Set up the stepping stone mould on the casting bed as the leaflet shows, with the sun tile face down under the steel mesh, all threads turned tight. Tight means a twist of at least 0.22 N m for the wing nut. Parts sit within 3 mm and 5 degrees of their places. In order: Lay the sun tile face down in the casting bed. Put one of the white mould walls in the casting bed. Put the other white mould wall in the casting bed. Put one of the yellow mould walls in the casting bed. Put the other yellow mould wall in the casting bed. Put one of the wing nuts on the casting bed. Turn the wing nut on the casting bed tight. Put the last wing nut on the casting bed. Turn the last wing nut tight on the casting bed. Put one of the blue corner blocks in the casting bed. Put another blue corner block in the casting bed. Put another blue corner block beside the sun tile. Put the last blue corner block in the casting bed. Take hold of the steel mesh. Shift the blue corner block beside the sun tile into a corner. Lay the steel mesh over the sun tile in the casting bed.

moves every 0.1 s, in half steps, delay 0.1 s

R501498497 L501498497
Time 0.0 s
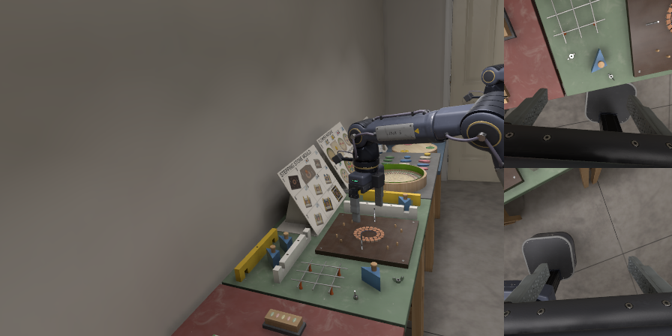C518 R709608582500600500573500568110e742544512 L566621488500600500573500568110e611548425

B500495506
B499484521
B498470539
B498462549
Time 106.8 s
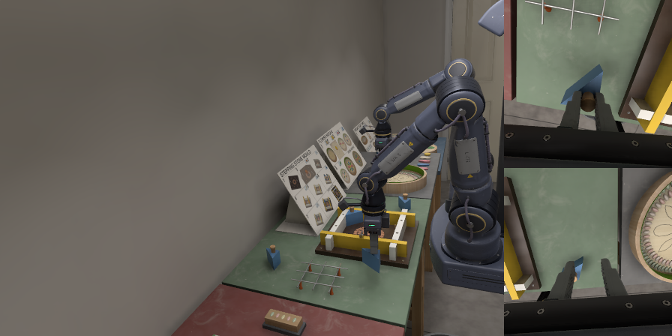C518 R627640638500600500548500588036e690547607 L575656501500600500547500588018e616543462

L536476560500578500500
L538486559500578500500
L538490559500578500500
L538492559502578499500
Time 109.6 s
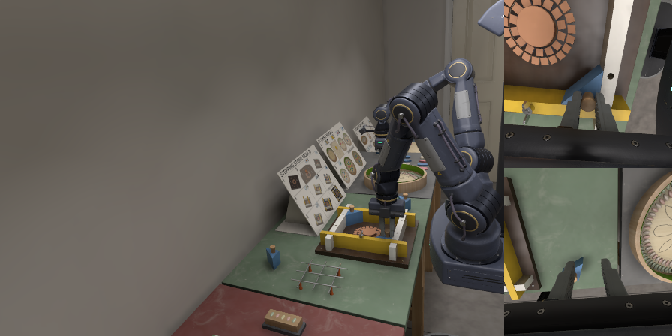C518 R627640638500600500548500588036e690547607 L596669536500600500588500453018e599548489

hold
R506506491500504500506 L501502497500500500518
R512514482500512500500 L501500497
R522526468500522500500 L501488497
R531538454500534500500 L498472497500496500500
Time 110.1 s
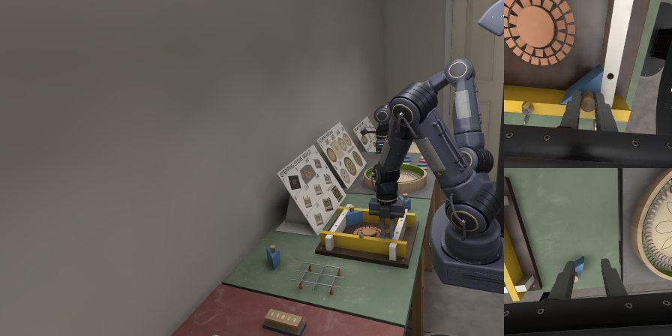C518 R628642636500600500552500586036e691547607 L596669536500600500588500453018e598548489

R541552440501544502500 L484454484500484500500
R547558434501548502500 L467444467500468500500
R545556435500546500500 L445448445500446500500
R537546448500540500500 L430460434500432500500
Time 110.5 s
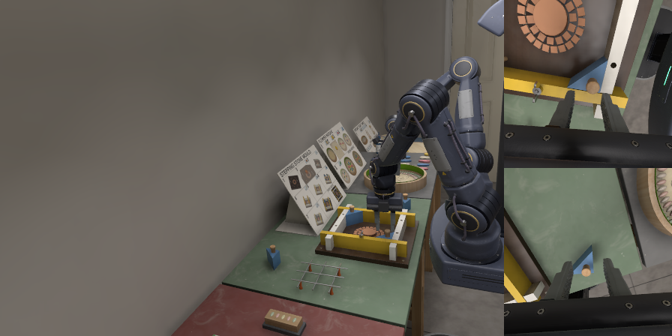C518 R638654623500600500577500563042e694545602 L590659531500600500595500469036e605545476

R525532463500528500500 L424466429500426500500
R517518476500518500500 L423466427500426500500
R509506489 L423466427500426500500
L423466427498426501500
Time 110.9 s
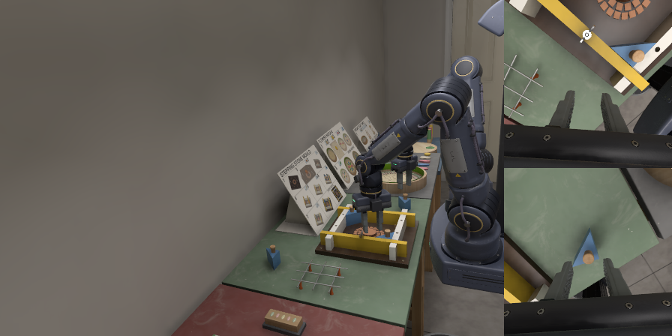C518 R642661617500600501588500548042e694545602 L576652518500600501599499516036e610544468

R502500499 L423466427498424501500
L424466429498426501500
L429468432500430500500
L440472442500440500500
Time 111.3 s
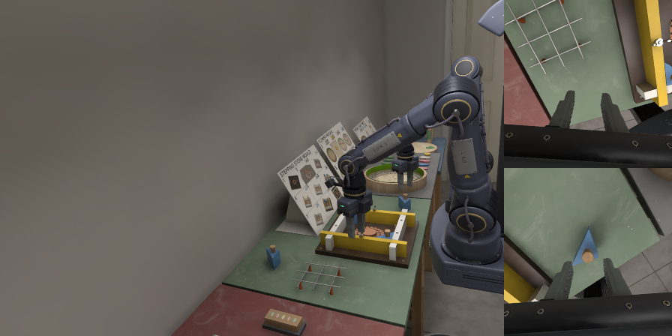C518 R642661616500600500588500548042e694545602 L559645503500600500575500566036e612544463

L456480457498456501500
L472488473498472501500
L489494488
hold
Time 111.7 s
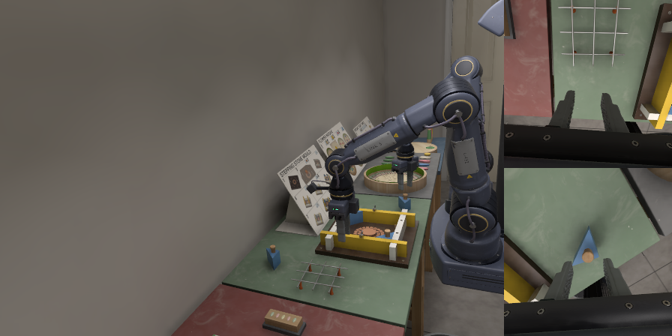C518 R642661616500600500588500548042e694545602 L549641493500600500547500588036e611544463

R502498499 L502498499500500500500
hold
R502500499
R502512499
R503526501
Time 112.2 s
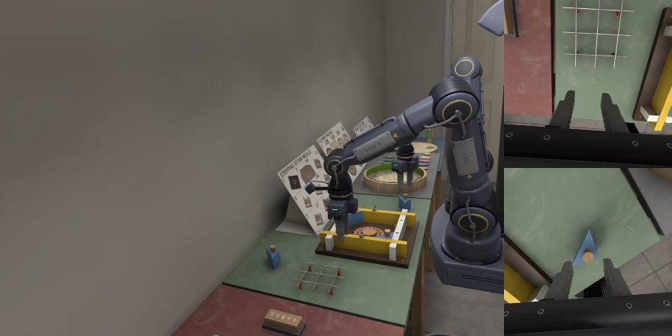C518 R642661616500600501588500548042e694545602 L549640493500600500547500588036e611544464

R503542501
R502550499e472522548
R502544499
R502530499500500500460
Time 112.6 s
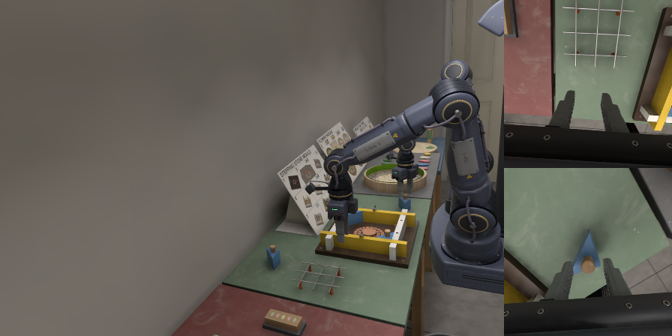C518 R642671616500600500588500548042e689548609 L549641493500600500547500588036e611544463

R502514499500500500460
R502504499500500500460
hold
hold
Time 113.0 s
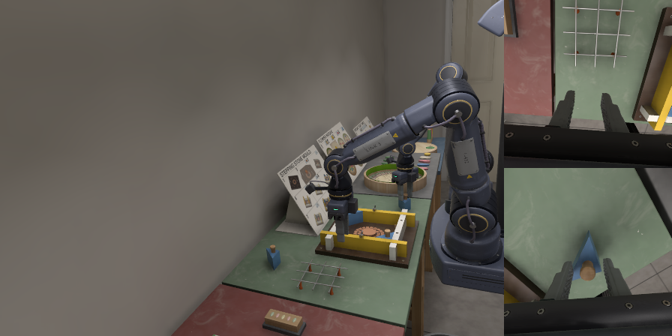C518 R642673616500600500588500548028e686550613 L549640493500600500547500588036e611544463

R502498499500500500472
hold
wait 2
R502486499
R501466497
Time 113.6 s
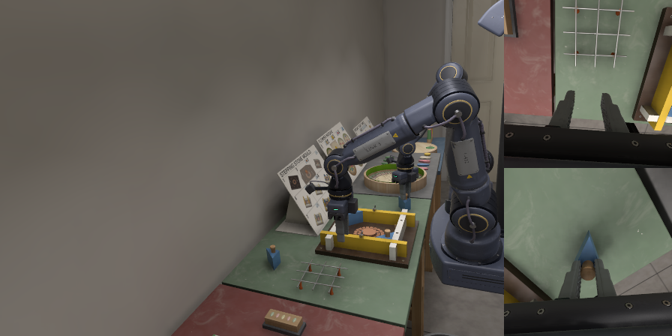C518 R642673616500600500588500548018e687550612 L549640493500600500547500588036e611544463

R498438494
R493416486500498500500
R475418457498492501500
R456438426498484501500
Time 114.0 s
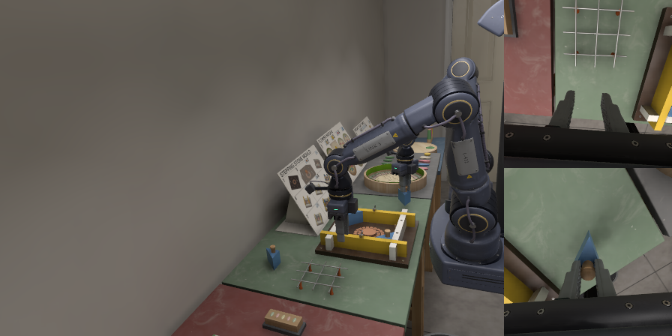C518 R641659614500600500587500549018e695544600 L549640493500600500547500588036e611544463

R442462406500480500500
R437478398500480500500
R437486395498478501500
R437488395498478501500
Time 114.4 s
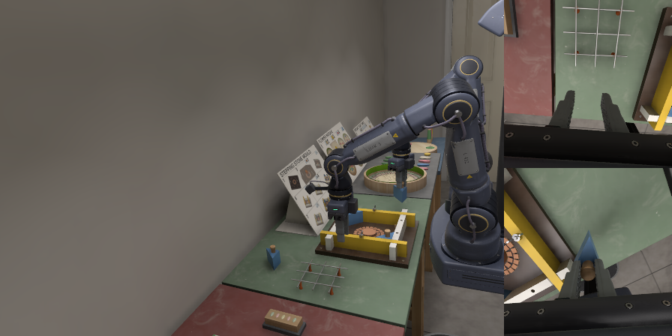C518 R630652597500600501581500559018e692545602 L549640493500600500547500588036e611544464

R442494402498480501500
R450504413500482500500
R469516444
R486522473498496501500
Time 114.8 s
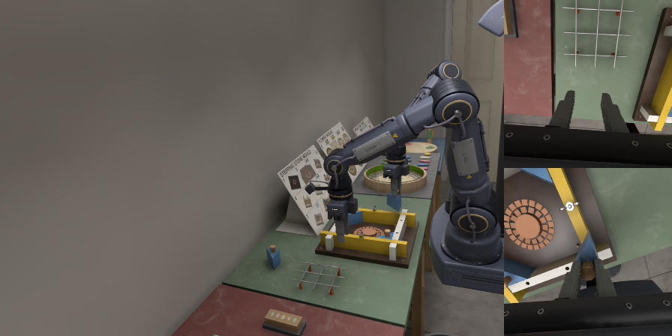C518 R617651574500600501570499571018e670549608 L548641493500600500547500588036e611544463

R497514492498498501500
R502504499e492506510
Re496504508
hold
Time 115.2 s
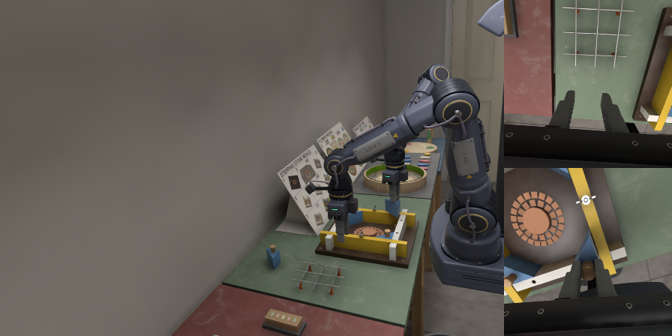C518 R616654573500600500569500572018e668550610 L549640493500600500547500588036e611544463

hold
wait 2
R504500502
hold
R503498501
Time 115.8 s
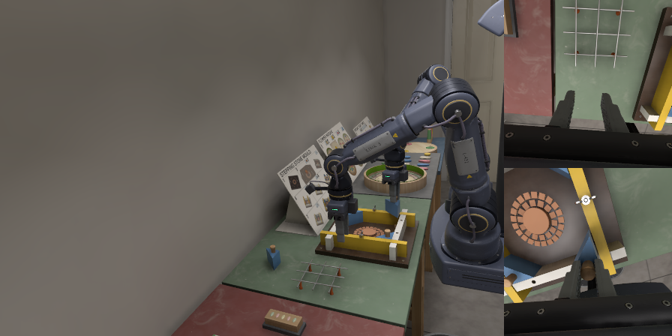C518 R616654573500600500569500572018e668550610 L549641493500600500547500588036e611544463

hold
hold
R499508498500498500500
R495520496
R498534497
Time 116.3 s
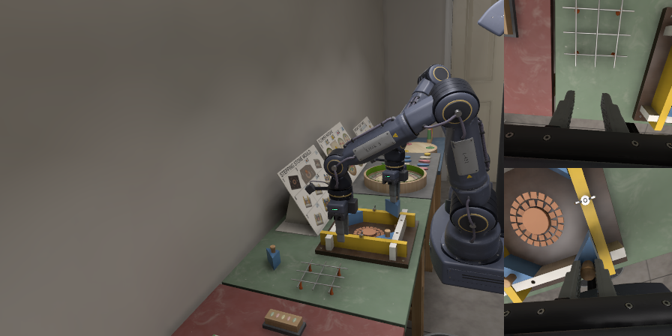C518 R616654573500600500569500572018e667550610 L549640493500600500547500588036e611544463

R502542499
R506540501
R506532501
R506526501
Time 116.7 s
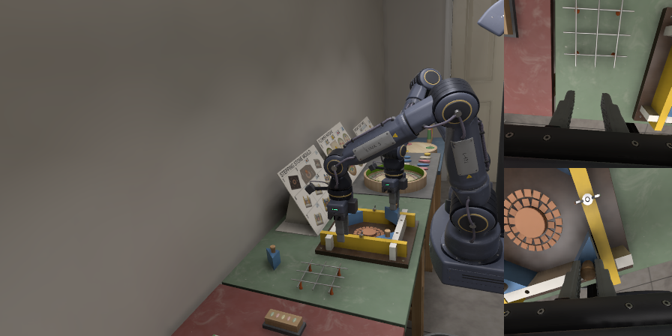C518 R615664573500600500569500573018e659553611 L548641493500600500547500588036e611544463

R504520499
R503518501
R503516501
R502510499
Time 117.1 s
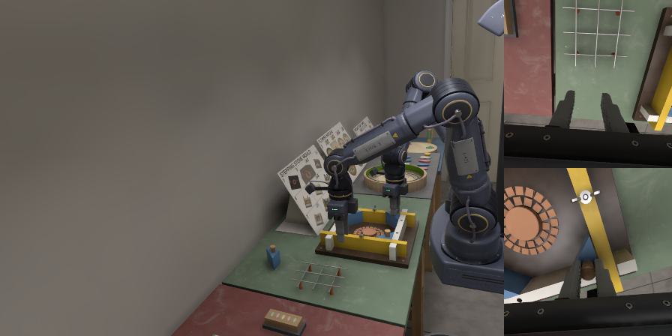C518 R616668573500600500569500573018e656554611 L549640493500600500547500588036e611544463

hold
hold
R500500500498500501518 L493502507500496500506
R500498500 L483506517500488500500
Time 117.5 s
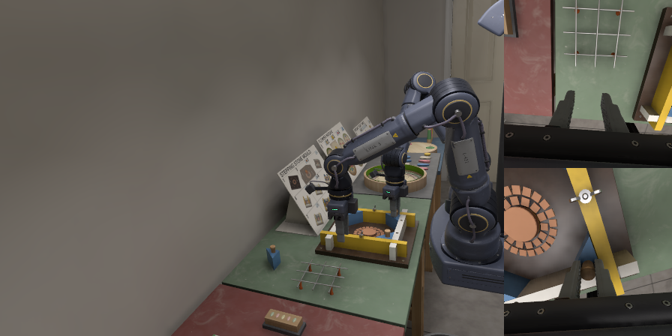C518 R616669573500600500569500573018e655555611 L549640493500600500547500588036e611544463

R500488500 L463514535500478500500
R502472503 L446520549500470500500
R506454520500498500500 L433526561498462501500
R510444542500494500500 L423528568499456503500
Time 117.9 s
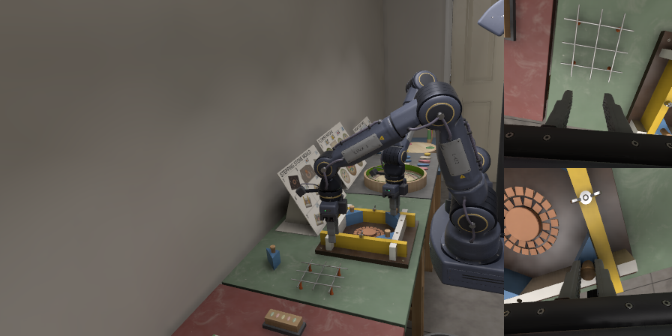C518 R616665573500600500568500573018e661553611 L539644501501600500530500595042e598548473

R518450575502492499500 L421530572501454502500
R529460609503490498500 L422528573501454502500
R527464617503488498500 L421528576501456502500
R522464613502486499500 L418530571501456502500
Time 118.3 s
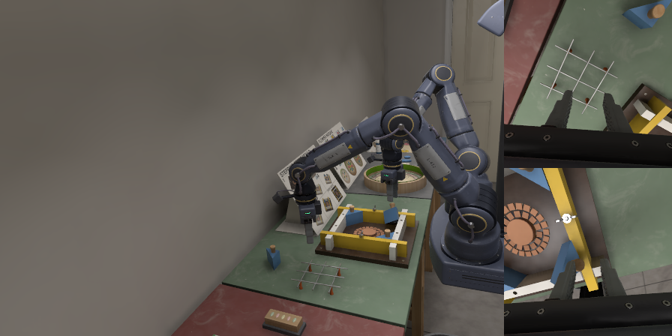C518 R619655590499600499563501577036e680549611 L521651517500600500497500600042e583558489

R522464609502486499500 L417532570501454502500
R524464612502488499500 L418530568500454500500
R524464612502488499500 L425526564500458500500
R522466609502488499500 L435524554499464503500
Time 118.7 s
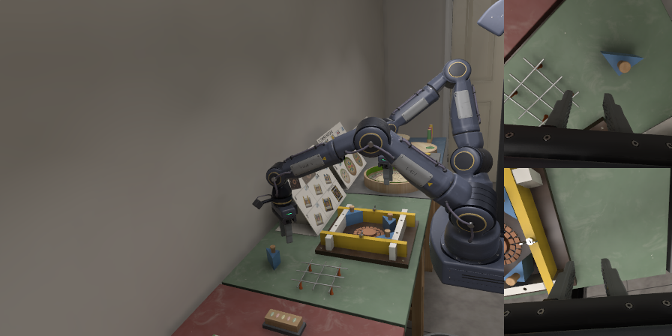C518 R623648614500600499556501583036e690547607 L504657532501600500465500594042e570575504

R520466600502488499500 L454516539499474503500
R519472587502490499500e508508512 L473508524501484502500
R513480561503492501500 L490502510
R509488538
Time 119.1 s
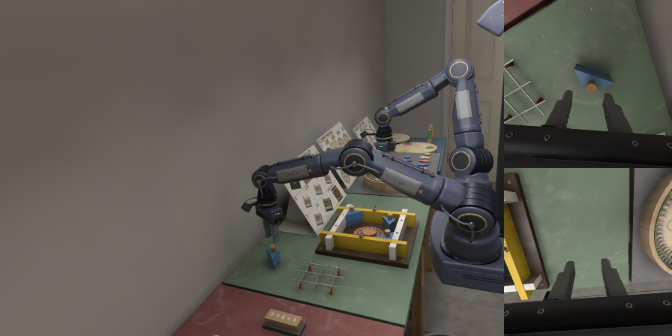C518 R627641635500600500549500587036e692548608 L495661539501600500449500586042e566586509

R505492514500498500500 L501498497
R502496503
hold
hold
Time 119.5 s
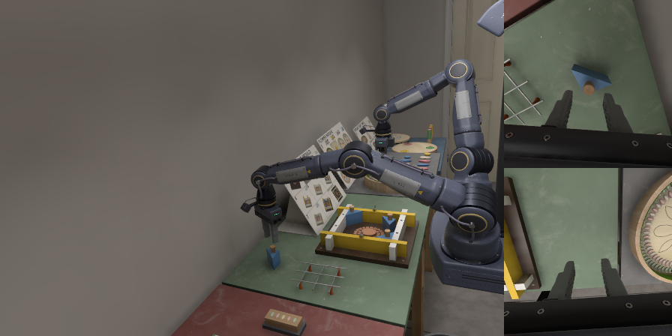C518 R627640638500600500548500588036e692548608 L495661539500600500449500586042e566586509

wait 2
R501500497
R499500496 L504498499
hold
L502498499
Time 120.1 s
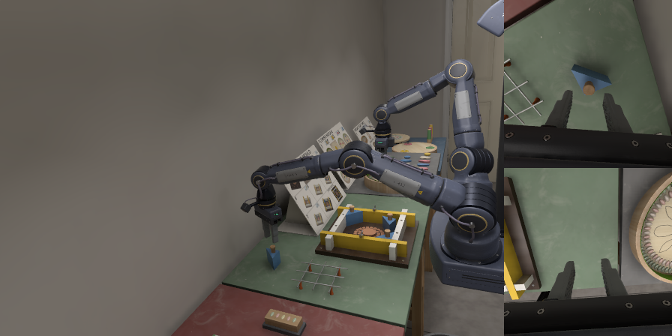C518 R627640638500600500548500588036e692548609 L495661539500600500450500586042e566586509

R503498498
hold
R502498499 L502504499
L503516501
L501532502
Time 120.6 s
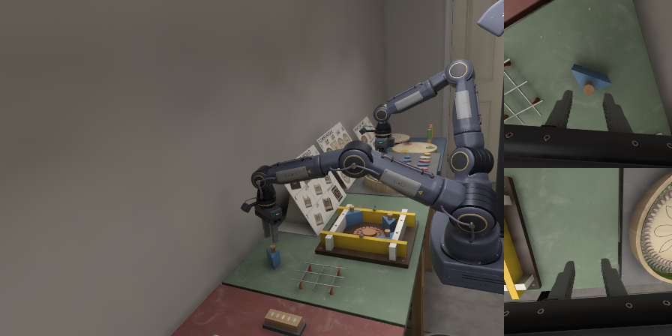C518 R627640638500600500548500588036e692548609 L495662540500600500450500586042e565587509

L500548500
L502550499
L503538498
L502522499500500500460
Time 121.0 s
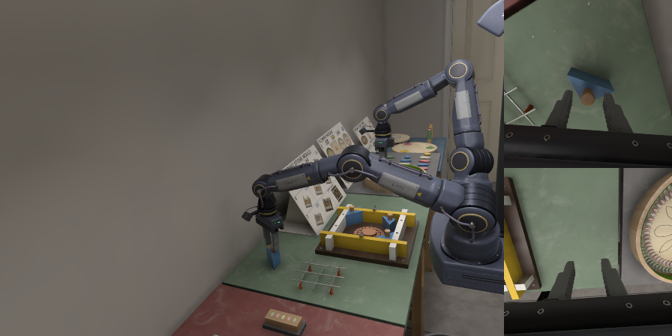C518 R627640638500600500548500588036e692548609 L495671540500600500450500586042e564590510

L502508499500500500460
L502500499501500502460
hold
hold
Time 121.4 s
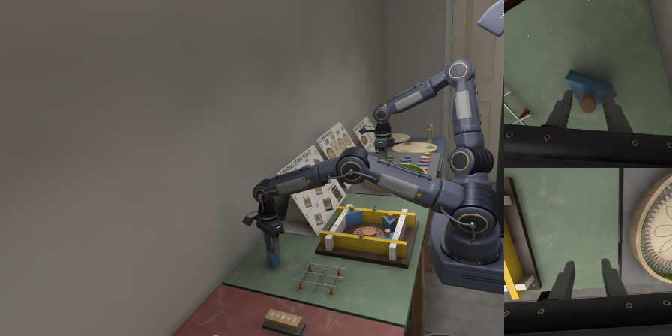C518 R627640638500600500548500588036e692548609 L495673540500600500449500586040e564591510

L502498499500500500468
hold
hold
L503490498
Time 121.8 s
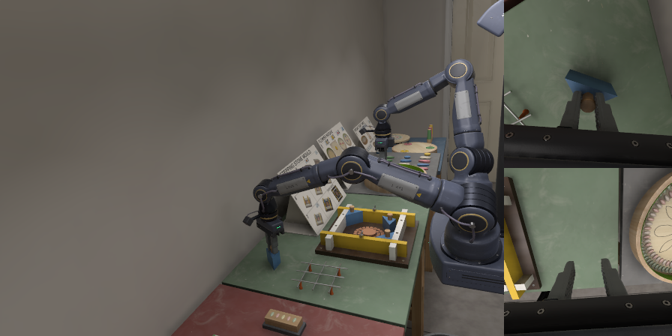C518 R627640638500600500548500588036e692548609 L495673540500600500449500586019e564591510

L503476498500502500500
L511454502500514500500
L526434506500536500500
L543432509500556500500
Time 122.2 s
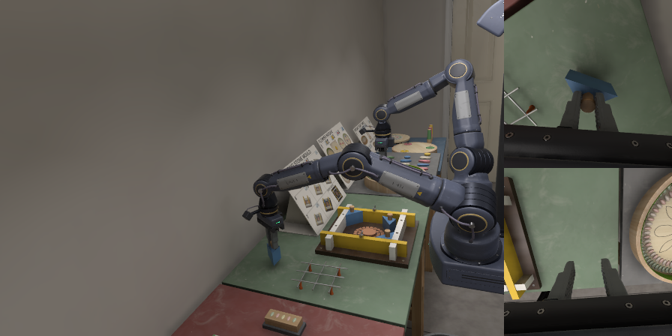C518 R627640638500600500548500588036e692548609 L496667540500600500456500590018e565588509

L553450510500568500500
L557468512500576500500
L558478513500580500500
L558482513499580498500
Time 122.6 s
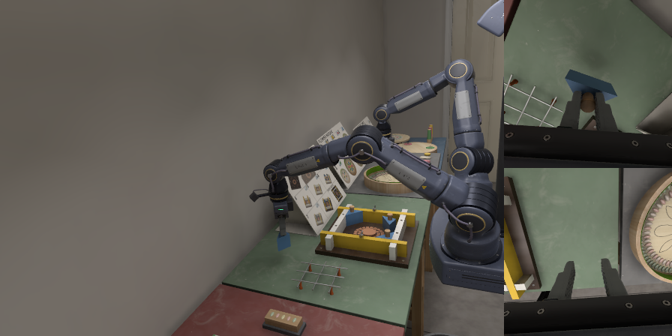C518 R627640638500600500548500588036e692548609 L509657543500600500515500599019e573573505

L558482513500578500500
L560482512500580500500
L560482512500580500500
L558482513500580500500
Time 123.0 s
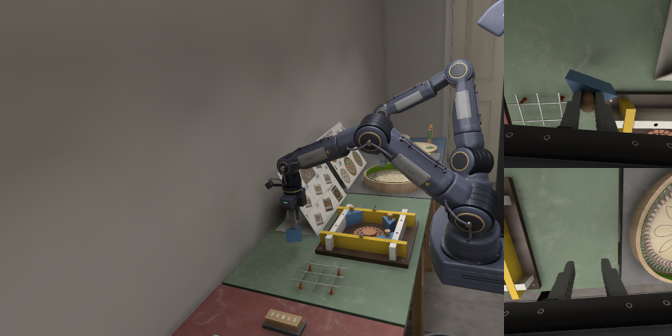C518 R627640638500600500548500588036e692548609 L521654546500600500567500574019e578565501

L558482513500580500500
L558482513500580500500
L558482513500580500500
L557482512499578498500
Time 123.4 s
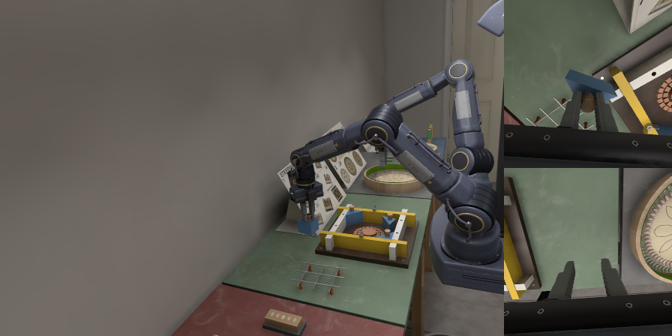C518 R627640638500600500548500588036e692548609 L533650550500600500597500523019e582560496

L557482512499578498500
L557482512500578500500
L557482512500580500500
L560484512500580500500
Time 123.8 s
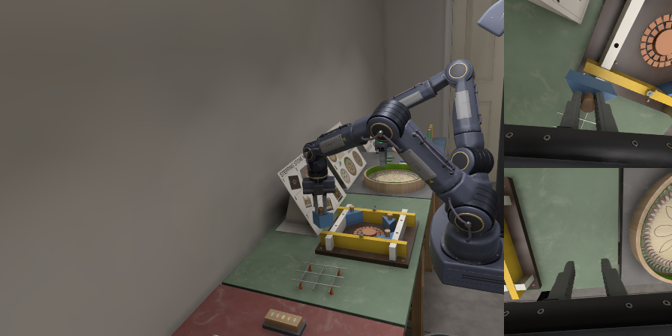C518 R627640638500600500548500588036e692548609 L544647553500600500596500473019e584558493

L560488512500580500500
L557502512500576500500
L550524512502568499500
L537538508502550499500
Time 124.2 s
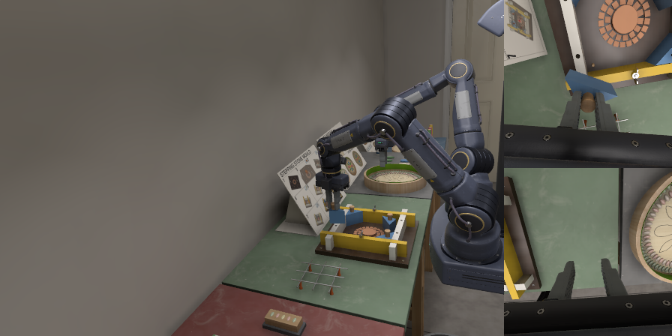C518 R627640638500600500548500588036e692548609 L556646556500600500567500425019e586556491

L519540504500526500500
L506528498500508500500
L503512498
hold
